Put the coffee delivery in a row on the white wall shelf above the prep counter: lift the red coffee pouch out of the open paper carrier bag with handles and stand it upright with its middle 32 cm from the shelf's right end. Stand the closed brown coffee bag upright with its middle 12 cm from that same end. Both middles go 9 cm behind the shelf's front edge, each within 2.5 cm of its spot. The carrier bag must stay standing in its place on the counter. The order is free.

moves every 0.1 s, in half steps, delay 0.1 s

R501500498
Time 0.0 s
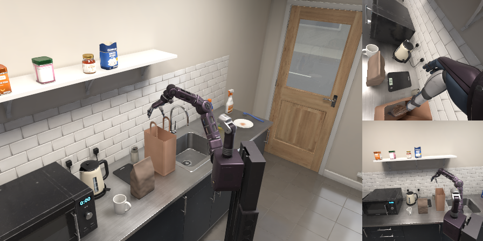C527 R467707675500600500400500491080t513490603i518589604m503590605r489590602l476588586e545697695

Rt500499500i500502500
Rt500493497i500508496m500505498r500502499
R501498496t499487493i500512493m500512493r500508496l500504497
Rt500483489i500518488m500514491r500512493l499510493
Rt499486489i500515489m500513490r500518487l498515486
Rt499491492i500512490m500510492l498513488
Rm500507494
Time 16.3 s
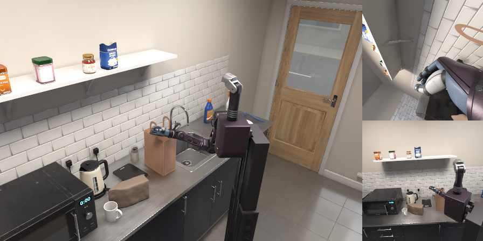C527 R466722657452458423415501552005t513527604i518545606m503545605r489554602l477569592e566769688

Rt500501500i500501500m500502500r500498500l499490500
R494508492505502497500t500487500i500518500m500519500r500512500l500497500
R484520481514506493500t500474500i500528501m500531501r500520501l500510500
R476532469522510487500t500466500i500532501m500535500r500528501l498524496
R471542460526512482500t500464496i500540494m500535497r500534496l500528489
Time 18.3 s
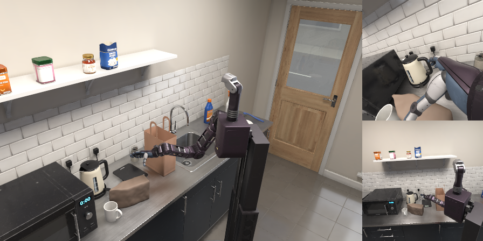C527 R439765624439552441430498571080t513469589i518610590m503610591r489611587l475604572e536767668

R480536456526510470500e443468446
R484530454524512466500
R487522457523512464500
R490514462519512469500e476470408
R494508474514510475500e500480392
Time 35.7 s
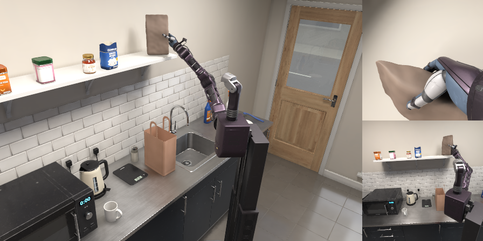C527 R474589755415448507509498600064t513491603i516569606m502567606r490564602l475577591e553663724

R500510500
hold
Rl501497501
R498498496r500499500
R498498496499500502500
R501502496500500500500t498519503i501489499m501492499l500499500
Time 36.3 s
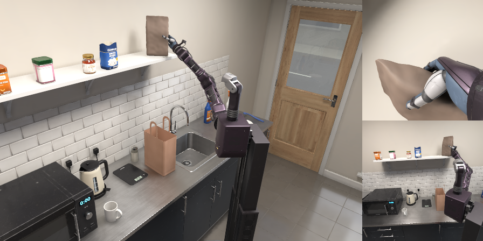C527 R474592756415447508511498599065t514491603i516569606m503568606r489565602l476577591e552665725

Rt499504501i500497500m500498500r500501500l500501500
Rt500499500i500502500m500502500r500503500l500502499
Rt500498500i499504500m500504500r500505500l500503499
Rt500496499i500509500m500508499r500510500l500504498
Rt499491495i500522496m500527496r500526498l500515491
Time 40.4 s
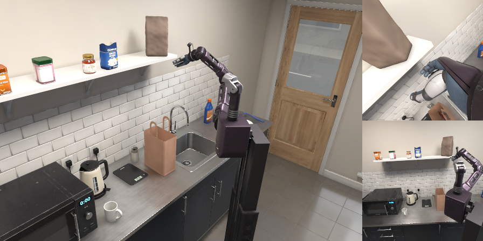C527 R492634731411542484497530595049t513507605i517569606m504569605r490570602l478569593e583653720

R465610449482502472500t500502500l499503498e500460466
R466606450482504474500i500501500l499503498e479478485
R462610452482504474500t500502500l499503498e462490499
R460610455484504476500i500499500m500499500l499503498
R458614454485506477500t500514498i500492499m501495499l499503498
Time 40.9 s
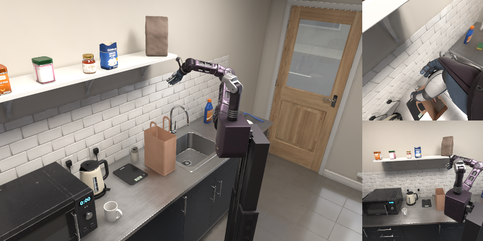C527 R483663719422559478508544589048t513508605i518569606m503569605r490570602l478569593e581645713

R461612453487508475500t500501500i500499500m500499500l499503498
R465608452488508474500i500502500m500501500
R467604453492510469500t500494500l499503498
R471600457496512462500l499503498
R479588466499516452500l499503498
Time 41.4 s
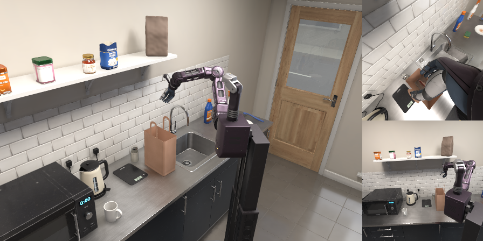C527 R474693707437574477527549583046t513510605i518568605m503569605r490570602l477569593e563643711

R485574477502518446500l499503498
R489566488505518449500l499503498
R491560495504514459500l500503498
R494552500501508477500l500503498
R497542503501504490500l499503498
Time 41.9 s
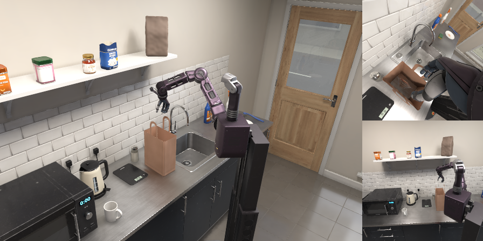C527 R471712704470594485556530577047t513509604i518569605m503569605r490570602l478569593e537643700

R502522504l499503499
R503504500500500500500l499503499
Rl499503498
Rl499503498
Rl499503498
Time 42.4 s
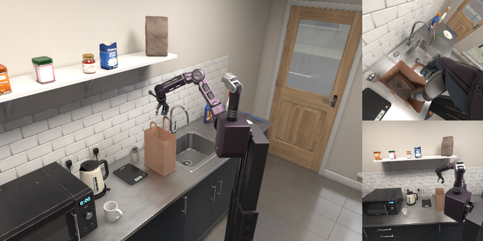C527 R470716705472595485557529577047t513509604i518569605m503569605r490570602l478569593e532646700

Rl499503498
R503498500l499503498
R506498500l499503498
Rl499503498
Rl499503498
Rl499503498
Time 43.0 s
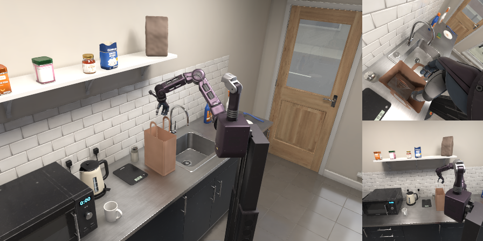C527 R471716705472595485557529577047t513509604i518569605m503569605r490570602l477569593e533645700

Rl499503498
R501500498t500503500i500498500m500498500r500498500l499505498
R496514502500498500500t500506500i500497500m500499500r500496500l500499498
R489532509500496500500t500501500i500499500r500499500l500500499
R487552512500496500500t500510499i500495500m500497500r500498500l500497499
R487568512500496500500t500501500i500499500m500499500l499501499
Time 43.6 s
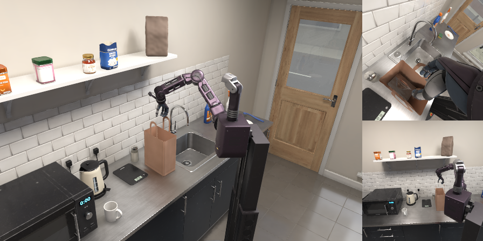C527 R469720706472595485556529578042t513513604i518567605m503568605r490567602l477568592e531647701

R489578509500496500500t500508499i500495499m500498500r500498500l500499499
R493580505t500497500i500501500
R499578502500498500500l500499500
R500574500e477544517
R501564498
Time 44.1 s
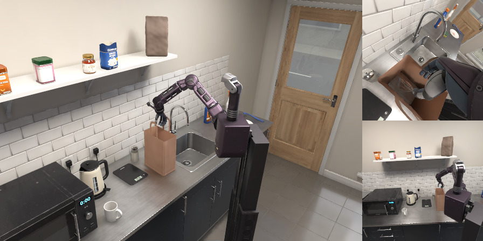C527 R467741709473595484554529579037t513515604i518565605m503566605r490566602l477567591e524656703

R501554498
R501544498
R501542498
R503540497
R503536497
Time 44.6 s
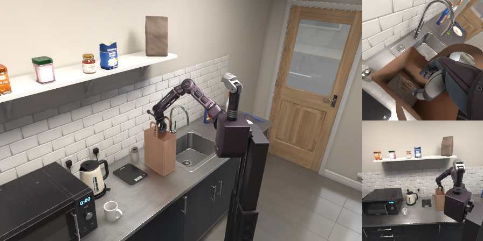C527 R467755709473595484554529579038t513514604i518565605m503565605r490566602l477567592e519664704

R501524498
R501510498
hold
hold
hold
hold
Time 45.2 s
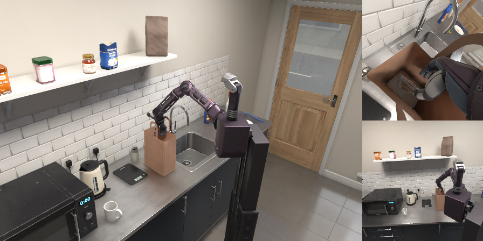C527 R467759709473595484554529579038t513514604i518565605m503565605r490566602l477567592e517667704

hold
R503504497e502508501
R503518497e502520501
R503534497e502536501
R501546498e499546502
R501554498e497550500
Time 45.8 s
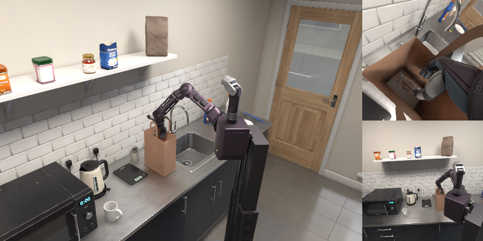C527 R467764709473595484554529579038t513514604i518565605m503565605r490566602l477567592e517671704

R501548498e499548502
R501542498e502544501
R503540497e502544501
R503542497e502544501
R503542497e502544501
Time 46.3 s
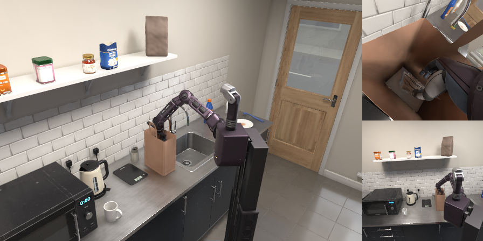C527 R467777709473595484554529579038t513514604i518565605m503565605r490566602l477567592e516683704

R501536498e503542503
R501526498e506534502
hold
R503500497
hold
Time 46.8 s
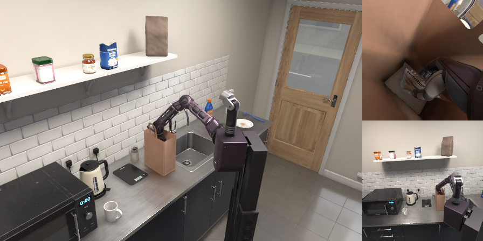C527 R467784709473595484554529579038t513514604i518565605m503565605r490566602l477567592e517692704

hold
hold
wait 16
Rt500504500i500495500m500495500r500495500l500495500
hold
Rt500504500i500495500m500495500r500495500l500495500
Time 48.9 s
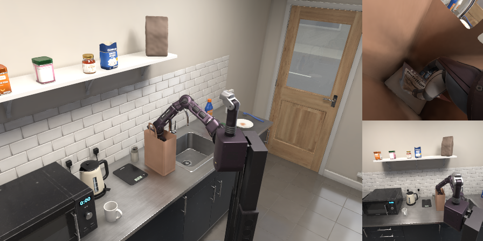C527 R467784709473595484554529579035t513515604i518563606m503563605r490563602l477565592e517692704

Rt500504500i500494500m500495500r500495500l500495500
Ri500494500m500495500r500495500l500495500
Rt500503500i500494500m500495500r500495500l500495500
Rt500503500i500494500m500495500r500495500l500495500
Rt500503500i500494500m500495500r500495500l500495500
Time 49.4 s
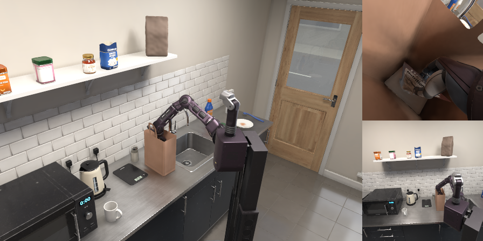C527 R467784709473595484554529579022t513520604i518554606m503556605r490556602l477557592e517692704

Rt500503500i500494500m500495500r500495500l500495500
Rt499504500i500494499m500495500r500495500l500495500
Rt499504500i500493499m500495500r500495500l500495500
Rt500504500i500494500m500495500r500495500l500495500
Rt500504500i500495500m500495500r500495500l500495500
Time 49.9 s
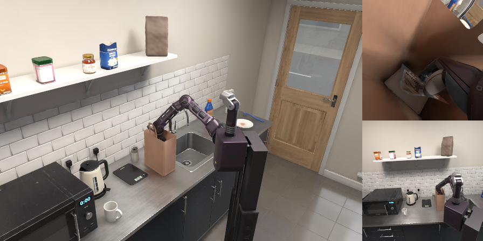C527 R467784709473595484554529579009t512525604i518546605m503548605r490548602l477549592e517692704

Rt500504500i500498500m500495500r500495500l500495500
Ri500497499m500500499r500493500l500494500
Rt501510497i499493497m500499498
Rt502517493i499489495m501497497r500496499
Rt502519493i498488495r501496498
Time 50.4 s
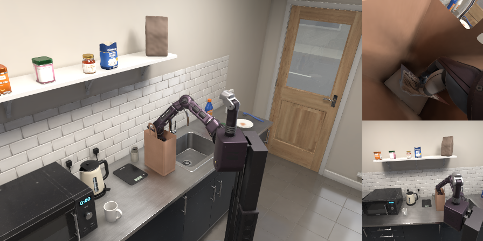C527 R467784709473595484554529579003t513528604i518544606m503545604r489541603l476542592e517692704

Ri498487495m500496499r501496498l501498500
hold
hold
Ri502487495
hold
